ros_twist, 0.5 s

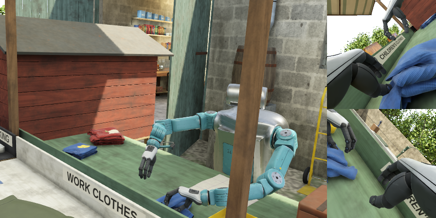R 733 -111 106, 24 11 -97, 88 40 26, 42, tips 15 18 124, 21 75 125, 4 75 125. L 758 84 45, 36 -53 -77, -43 64 -64, 28, tips 15 -25 124, 21 -68 125, 4 -69 125. Base. Camera 1691 941 718, -69 -70 -20, -72 69 6

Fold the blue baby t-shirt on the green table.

right_twist: {linear: {x: 0.000, y: 0.000, z: 0.000}, angular: {x: 0.00, y: 0.00, z: 0.00}}
right_gripper: {position: 0.042}
right_thumb: {thumb_x: 0.000, thumb_y: 0.000, thumb_z: 0.000}
right_index: {index_x: 0.000, index_y: 0.000, index_z: 0.000}
right_middle: {middle_x: 0.000, middle_y: 0.000, middle_z: 0.000}
left_twist: {linear: {x: -0.008, y: -0.021, z: -0.006}, angular: {x: -0.12, y: -0.08, z: -0.05}}
left_gripper: {position: 0.023}
left_thumb: {thumb_x: 0.000, thumb_y: -0.007, thumb_z: 0.000}
left_index: {index_x: 0.000, index_y: 0.006, index_z: -0.001}
left_middle: {middle_x: 0.000, middle_y: 0.005, middle_z: 0.001}
cmd_vel: {linear: {x: 0.000, y: 0.000}, angular: {z: 0.000}}
